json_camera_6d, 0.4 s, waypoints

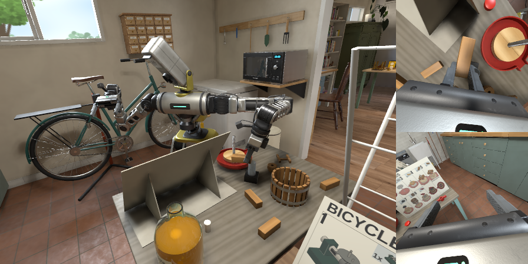R -479 -95 1021, 7 73 -68, -99 10 0, 110. L 208 109 838, -23 84 49, 42 -37 83, 27. Base. Camera 570, -6 -92 -39
{"right": {"position": [-0.479, -0.095, 1.021], "rotation": [-0.072, -0.679, -0.730, -0.995, 0.104, 0.002], "gripper": 0.110}, "left": {"position": [0.208, 0.109, 0.838], "rotation": [-0.878, -0.399, 0.264, 0.417, -0.368, 0.831], "gripper": 0.027}, "base": [0.000, 0.000, 0.000]}

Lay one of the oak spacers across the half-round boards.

{"right": {"position": [-0.479, -0.095, 1.021], "rotation": [-0.072, -0.680, -0.730, -0.995, 0.104, 0.002], "gripper": 0.110}, "left": {"position": [0.181, 0.067, 0.922], "rotation": [-0.612, -0.593, 0.523, 0.771, -0.303, 0.560], "gripper": 0.010}, "base": [0.000, 0.000, 0.000]}
